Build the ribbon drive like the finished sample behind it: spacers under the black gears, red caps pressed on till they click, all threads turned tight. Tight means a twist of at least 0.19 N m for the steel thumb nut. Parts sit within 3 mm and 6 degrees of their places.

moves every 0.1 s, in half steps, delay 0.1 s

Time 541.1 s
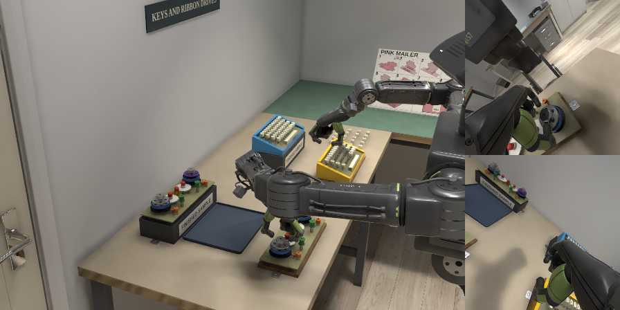C525 R575673647500600500409500541018t517524607i517571608m506544574r490540566l478539559e674627640 L532701549500600502412499547025t520481606i516425608m507457568r490459560l478460554e528635493

Li500501500m499500505r500500502l500500503
Li500501500l500500502
Lr500500502
L501496497r500500502
L501486497r500500502l501500501
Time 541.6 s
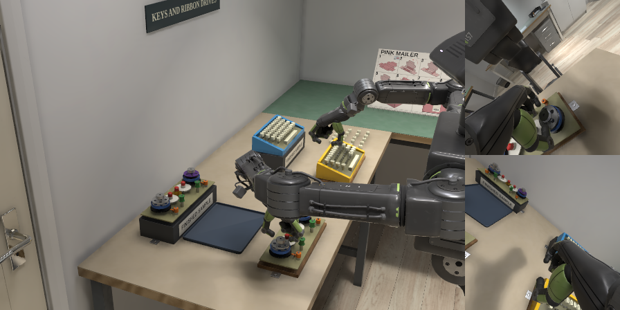C525 R575672647500600500409500540018t517524607i517571608m506544574r490540566l478539559e674627640 L532701549500600502412499547024t517481607i516426608m506457574r490459563l478460558e528635493

L499474494500498500500r500500502
L496462480500490500500
L489456463500480500500r500501501l500501501
L482454447500472500500r500501501
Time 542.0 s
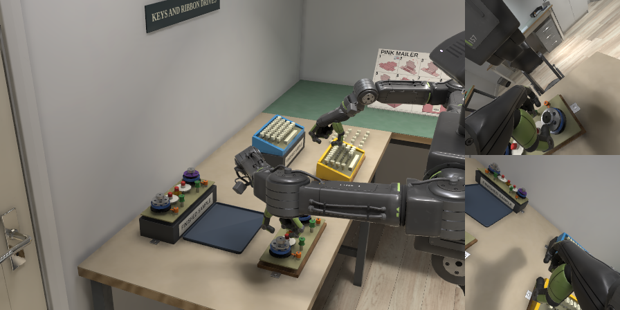C525 R575673647500600500409500540018t517524607i517571608m506544574r490540566l478539559e674627640 L531696548500600501410499544024t517480607i516426608m506457574r490459565l479460559e526633490

L479458440500468500500e481476425
L477460436499466498500e485474419
L477462436499464498500
L477466436499464498500
